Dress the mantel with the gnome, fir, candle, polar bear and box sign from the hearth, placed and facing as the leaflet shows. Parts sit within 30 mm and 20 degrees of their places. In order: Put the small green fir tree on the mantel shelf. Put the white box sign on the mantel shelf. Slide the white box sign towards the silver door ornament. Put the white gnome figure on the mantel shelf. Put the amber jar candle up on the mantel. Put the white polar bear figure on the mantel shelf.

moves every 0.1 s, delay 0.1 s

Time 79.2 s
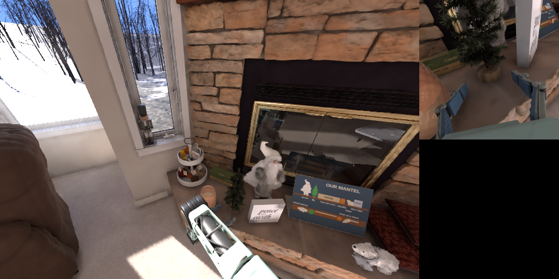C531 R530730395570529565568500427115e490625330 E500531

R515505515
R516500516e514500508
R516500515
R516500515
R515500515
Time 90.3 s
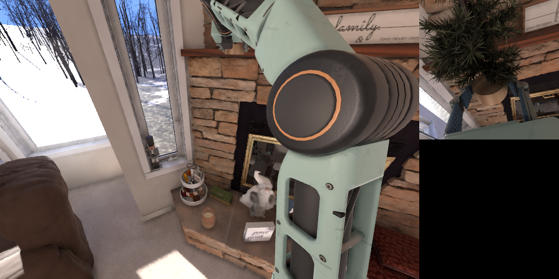C531 R528492426529529591595500469078e534512289 E500531

R500481500e500480499
R499479500e500479500
R500479499e500479500
R500481499e500479498
R500485500e501479497
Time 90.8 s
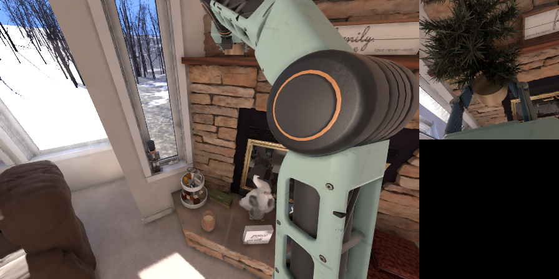C531 R528492426529529591595500469078e534513289 E500531

R500488500e501483497
R500492500e500490499
hold
hold
hold
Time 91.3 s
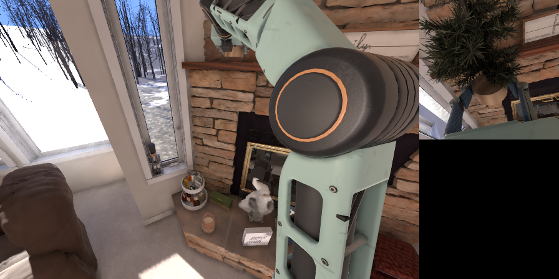C531 R528494426529529591595500469078e534511288 E500531

hold
B503501497
B511504487
B524509472
B537513457
B547516445
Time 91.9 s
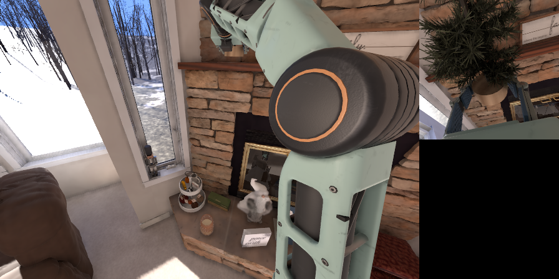C530 R528493426529529591595500469078e534511289 E500531

B553518438
B556519435
B554518438
R501499499 B548516444
B537513455
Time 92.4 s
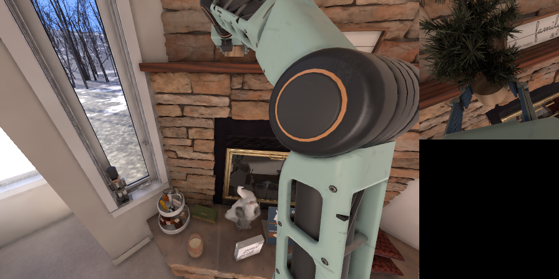C531 R528494426529529591595500469078e534511291 E500531

B525509469
B511504486
hold
hold
hold
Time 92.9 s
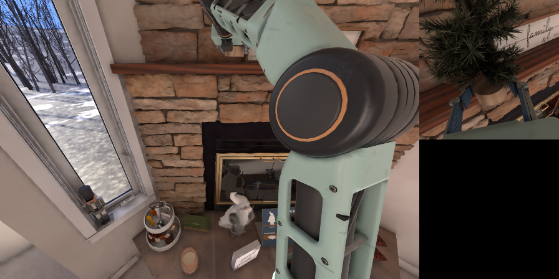C531 R528494426529530591595500469078e534511287 E500531

hold
hold
hold
hold
hold
R498502511500497500500
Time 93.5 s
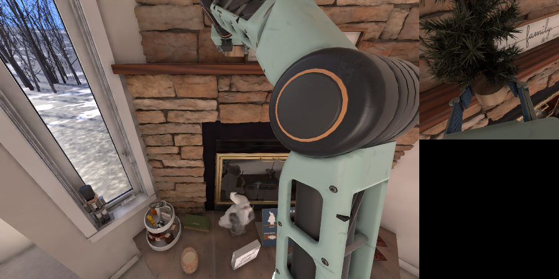C531 R528494426529529591595500469078e534511288 E500531

R495505523500493500500
R495507532500491500500
R496507533501492500500
R496507533501493500500
R496508532501494500500
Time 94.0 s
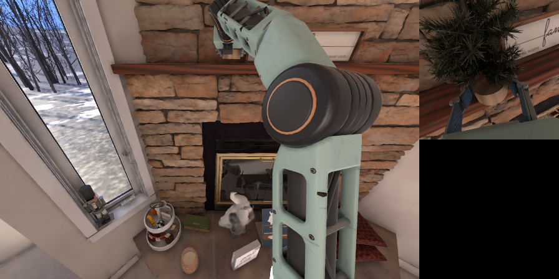C531 R526497438519530593598500480078e536515298 E500531

R498510526501495500500
R500510518
R501510508
R500511502
R500510499
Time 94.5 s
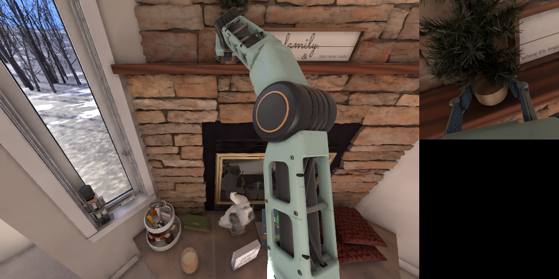C531 R525502450513528595599500487078e536521308 E500531

hold
hold
R500510503498500501537
hold
hold
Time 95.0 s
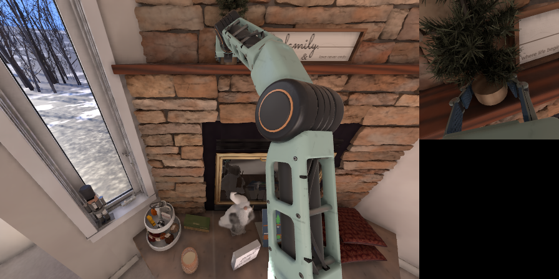C531 R525503450512528595599499487080e537520307 E500531

hold
hold
hold
R500500498
R499500490
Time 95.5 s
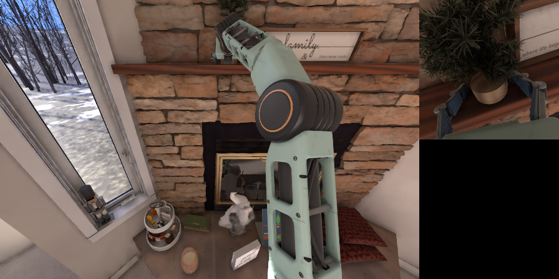C531 R525504450512529595599500487115e537520307 E500531

R498500480500500501500
R497500471499501501500
R496499466
R495499464499500500500
R496499464
